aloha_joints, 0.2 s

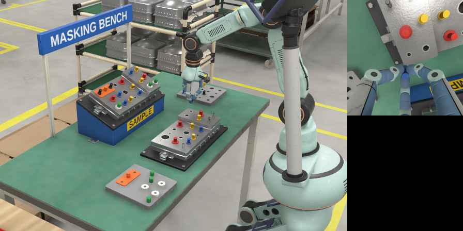R joints -4 5 109 -2 56 -35, 405 27 131, 0 -1 -100, 76 65 -1, 8, tips 0 -11 146, 10 6 146, -11 7 146. Torso joints 169. Base. Camera -379 1573 949, 43 -77 -46, -86 -51 4
[-0.073, 0.081, 1.894, -0.027, 0.977, -0.616, 0.05, 0.000, -0.011, 0.146, 0.010, 0.006, 0.146, -0.011, 0.007, 0.146, 0.169, 0.000, 0.000, 0.000]

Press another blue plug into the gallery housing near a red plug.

[-0.166, 0.084, 1.916, -0.034, 0.959, -0.579, 0.00, 0.000, -0.004, 0.142, 0.000, 0.001, 0.141, -0.001, 0.001, 0.140, 0.169, 0.000, 0.000, 0.000]
